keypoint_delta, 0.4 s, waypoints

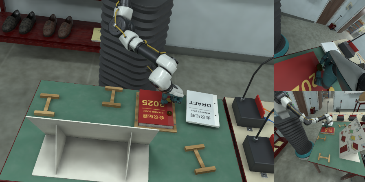R 257 967 1032, -1 100 0, 86 0 52, 14, tips 16 28 106, 17 69 108, 6 44 71, -10 41 63, -21 40 57. Base. Camera 991, 7 66 75, 99 -11 0

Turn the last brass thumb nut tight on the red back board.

R495500500510501522491500480t501505498i502492497m500500495r500500496l500500497 B500500500
